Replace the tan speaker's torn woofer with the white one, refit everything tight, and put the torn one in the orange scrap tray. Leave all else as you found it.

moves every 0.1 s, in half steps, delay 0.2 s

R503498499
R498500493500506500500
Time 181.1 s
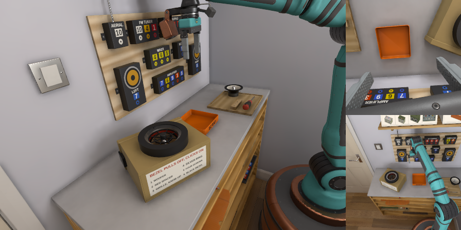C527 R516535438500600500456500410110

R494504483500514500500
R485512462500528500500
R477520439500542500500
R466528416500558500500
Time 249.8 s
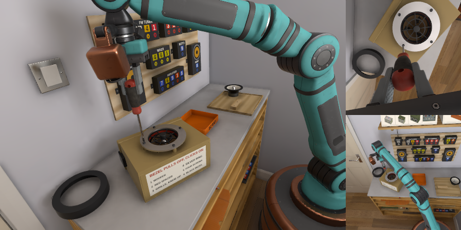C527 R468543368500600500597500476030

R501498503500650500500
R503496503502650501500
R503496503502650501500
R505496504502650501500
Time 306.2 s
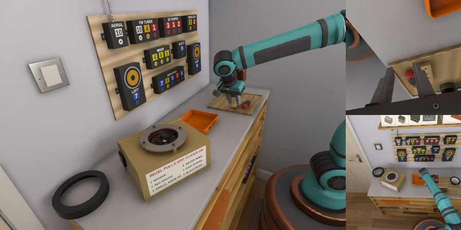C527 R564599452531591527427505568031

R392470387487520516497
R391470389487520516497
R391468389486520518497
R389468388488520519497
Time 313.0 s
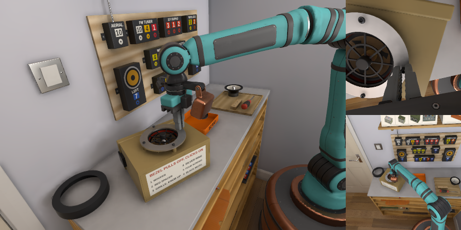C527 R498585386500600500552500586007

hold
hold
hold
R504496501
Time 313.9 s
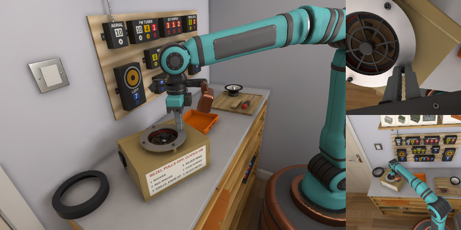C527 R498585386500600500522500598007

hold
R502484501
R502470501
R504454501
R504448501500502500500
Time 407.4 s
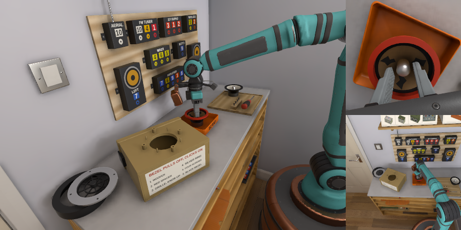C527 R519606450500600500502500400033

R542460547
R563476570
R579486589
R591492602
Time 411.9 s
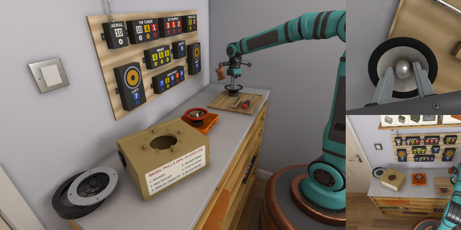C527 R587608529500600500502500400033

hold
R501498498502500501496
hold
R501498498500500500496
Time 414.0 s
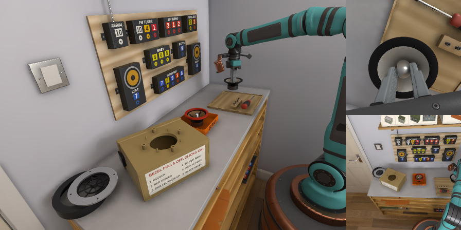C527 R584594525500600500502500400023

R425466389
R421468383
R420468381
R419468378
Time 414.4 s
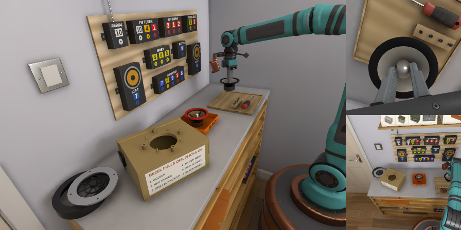C527 R573590510501600500502500400023

R418468375
R418468375
R417468377
R417468377
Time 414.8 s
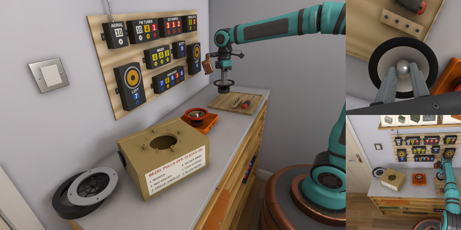C527 R559585488501600500502500400023

R417468377
R417470377
R417470377
R417470377
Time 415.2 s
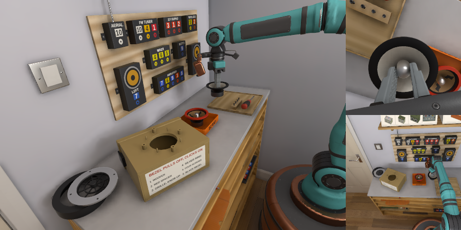C527 R547581472501600500502500400023

R417468377
R419468378
R417468377
R417470377
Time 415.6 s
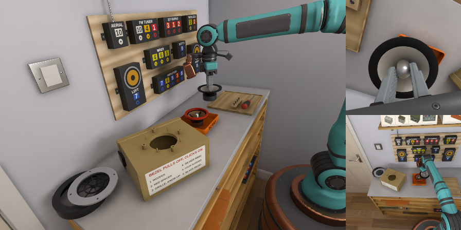C527 R534577452501600500502500400023

R417470377
R417470377
R417474377
R417478377
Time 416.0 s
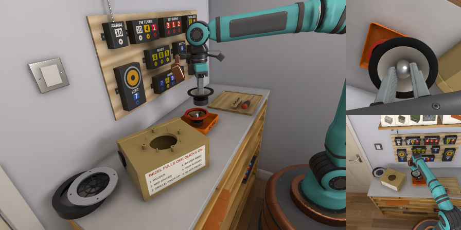C527 R519573431501600500502500400023

R417484377
R417486377
R415492376
R417494377
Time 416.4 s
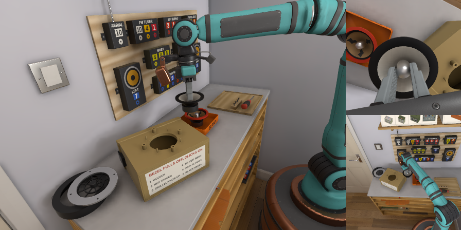C527 R508570414501600500502500400023

R416496379
R419496382
R428496394
R438498407
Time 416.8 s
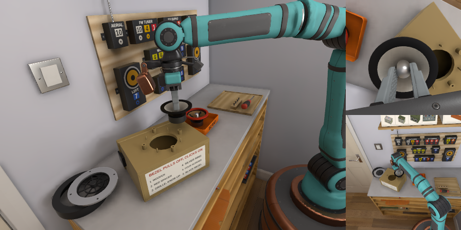C527 R494570394501600500502500400023

R451496427
R465496447
R480494469
R491494486
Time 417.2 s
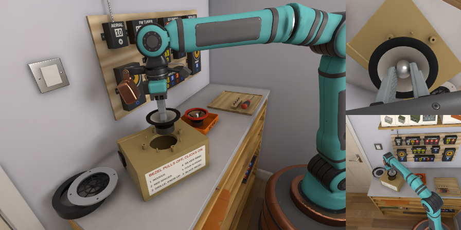C527 R484571380501600500502500400023

R498494495
hold
hold
hold
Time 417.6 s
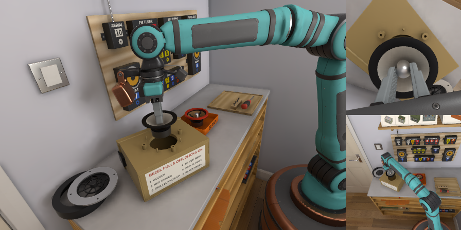C527 R482571377500600500502500400023

hold
hold
R503494503
R505492504
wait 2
R504494501
hold
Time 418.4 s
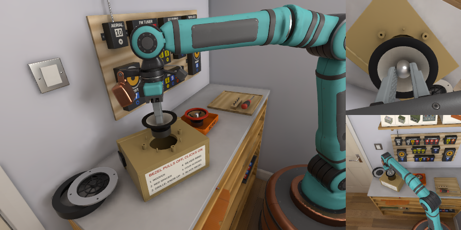C527 R483571377500600500502500400023

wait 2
R504506501
R504520501
R504540501
R504554501
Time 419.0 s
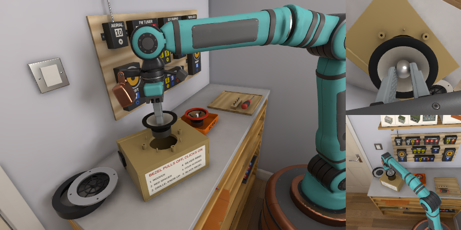C527 R483572377500600500502500400023

R504558501
R504558501
R504552501
R504546501
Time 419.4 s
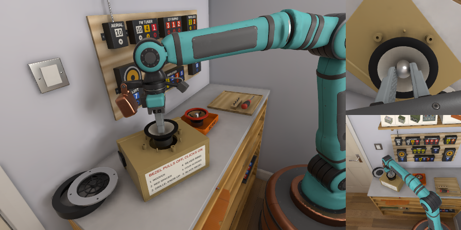C527 R483581377500600500502500400023

R502540501
R502534501
R502522501
R504508501
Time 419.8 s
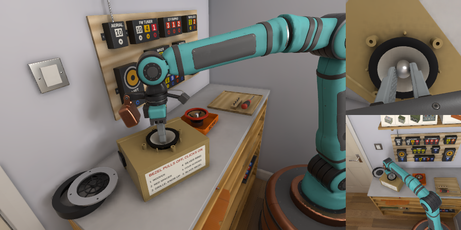C527 R483589377500600500502500400023

hold
hold
hold
R502498501500500500510
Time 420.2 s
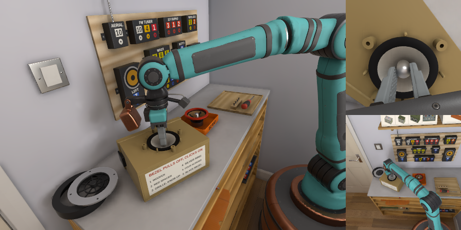C527 R483592377500600500502500400023

hold
hold
hold
hold
hold
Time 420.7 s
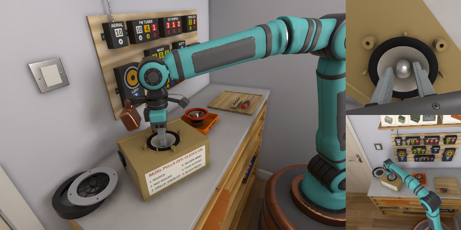C527 R483592377500600500502500400033

R504480501
R503460503499500502496
R507440509
R511434521
R519444540500498500496
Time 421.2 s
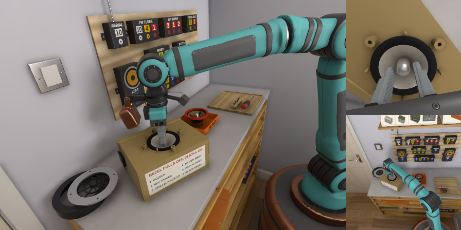C527 R483589378500600500502500400029

R527460562
R538476588
R547488611500496500500
R554496626
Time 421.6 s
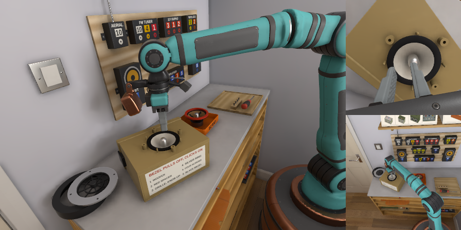C527 R485581384500600500502500400025

R557502634502496501500
R560504637502496501497
R560508637502496501500
R560514637500494500500
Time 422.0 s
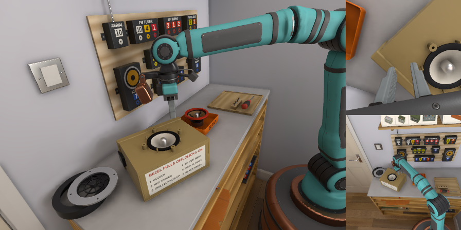C527 R493580404500600500504500400025

R558524637
R557534634500496500500
R556542631503496499500
R557548630503496499500
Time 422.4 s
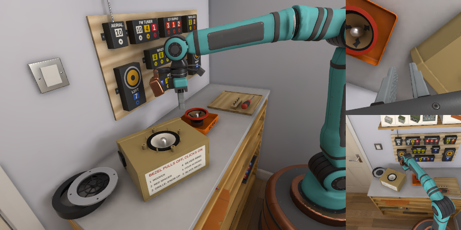C527 R503584428500600499507499400022

R555552627503494499500
R554552624
R551550617502496501500
R541542598
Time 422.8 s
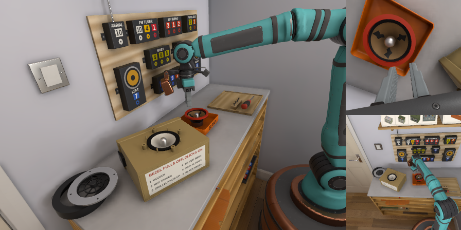C527 R511592449500600500510500400022

R534530573
R521518545500498500500
hold
hold
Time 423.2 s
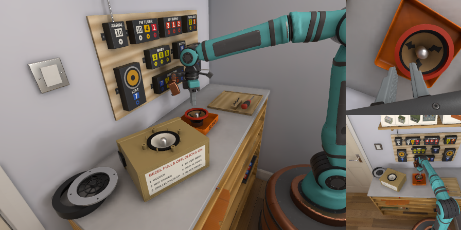C527 R517598461500600500511500401022

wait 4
R501498498
R499498497
hold
hold
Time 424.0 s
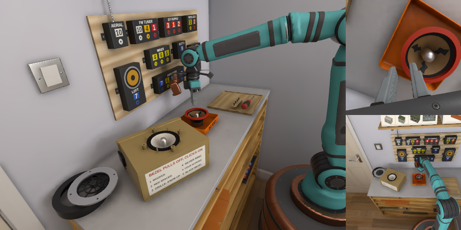C527 R517599463500600500511500401022

hold
R503512499
R503528499
R503540499
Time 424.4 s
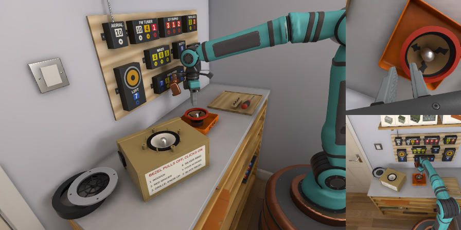C527 R517599463500600500511500401022

R501542498
R503530499
hold
R503504499
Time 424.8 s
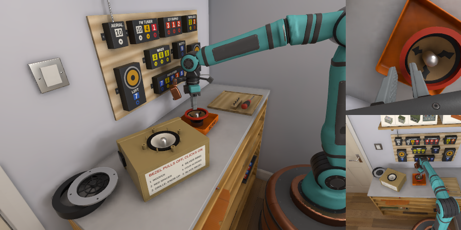C527 R517605463500600500511500401022

hold
R501498498502500501497
hold
R503498499500500500497
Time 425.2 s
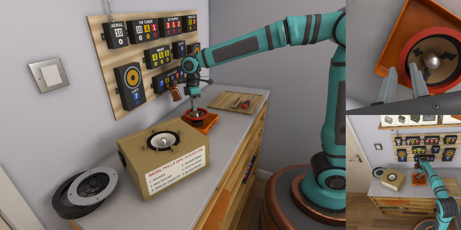C527 R517606463500600500511500401022

R503498499500500500497
R502498501500500500497
R502498501500500500497
R502496501500500500497
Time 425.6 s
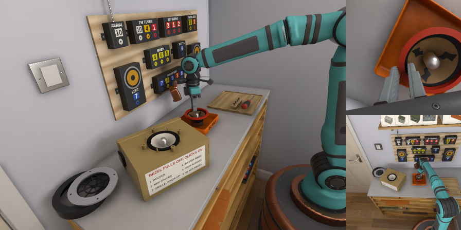C527 R517607463500600500511500401015

R503498499500500500497
R501498498500500500497
R501498498
hold
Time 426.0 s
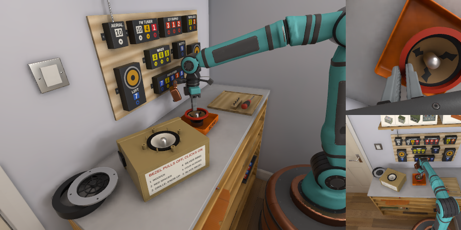C527 R517606463500600500511500401009

hold
R503482499500500500497
R501466498
R496444488
R488430471
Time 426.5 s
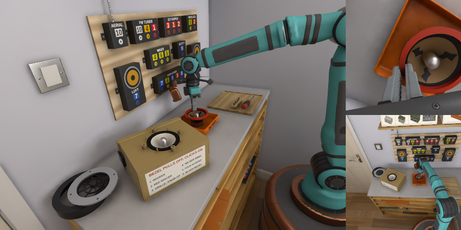C527 R517606463500600500511500401009

R477418448
R466412429
R458414410
R450420399
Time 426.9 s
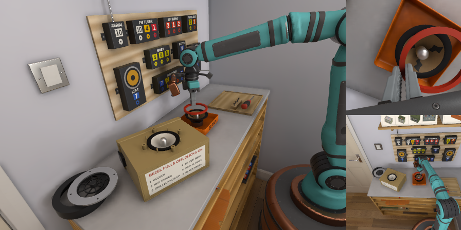C527 R515597459500600500511500401009

R447436389
R444452381
R441470376
R440484373
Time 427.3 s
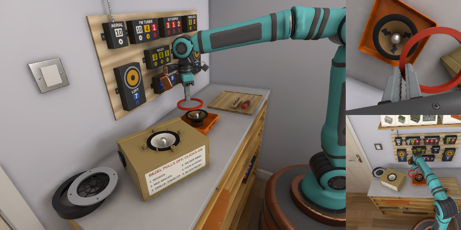C527 R508584444500600501511501401009

R438496373
R438502373
R438504373
R440504373
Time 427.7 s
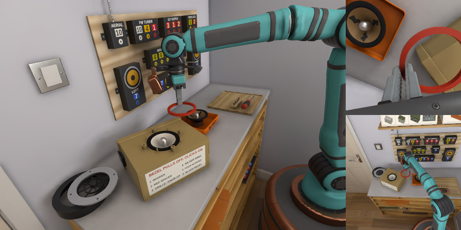C527 R498581424500600501511501401009

R441504376
R445502384
R454502404
R468500429
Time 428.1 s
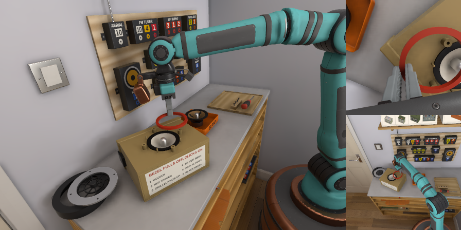C527 R487582402500600501511501401009

R482498459
R494498478
hold
R501498498
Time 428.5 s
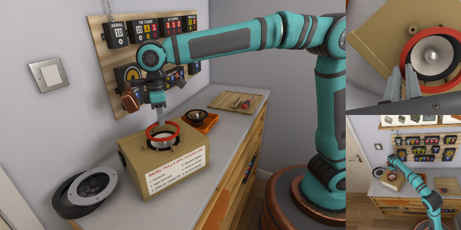C527 R482582391500600501511501401009

hold
hold
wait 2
R503496503
hold
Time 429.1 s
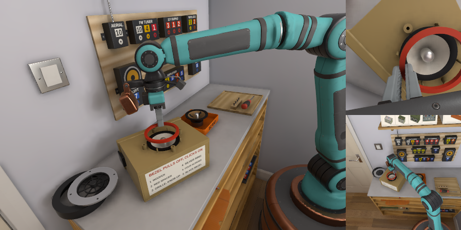C527 R481582390500600500511500401009

hold
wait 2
R504506501
R504516501
R504524501
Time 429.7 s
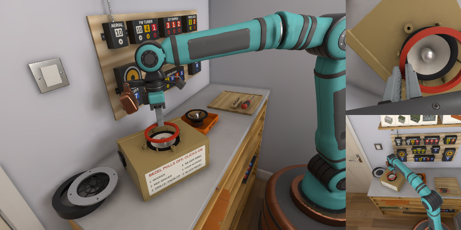C527 R481582390500600500511500401009

R502528501
R502528501
R502526501
hold
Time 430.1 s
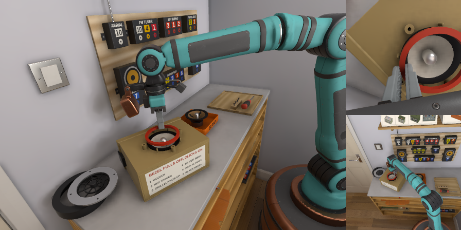C527 R481586390500600500511500401009

R504508501
hold
hold
hold
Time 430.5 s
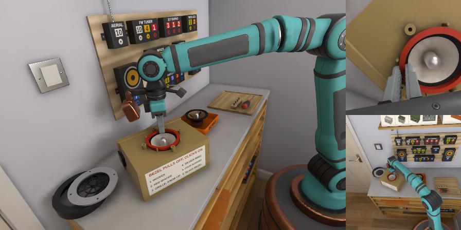C527 R481589390500600500511500401009

R502498501500500500512
hold
hold
hold
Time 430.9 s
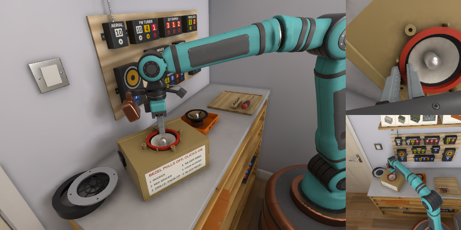C527 R481590390500600500511500401021

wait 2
R504480501
R500464500
R491452494
R476450484500502500513
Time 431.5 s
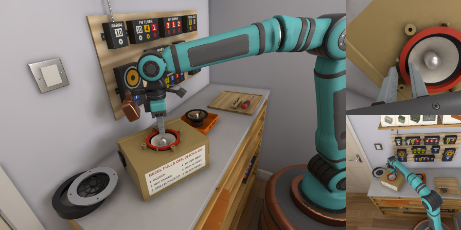C527 R481588390500600500511500401021

R447458466
R421466450500504500500
R398474436500506500500
R385480427500506500500
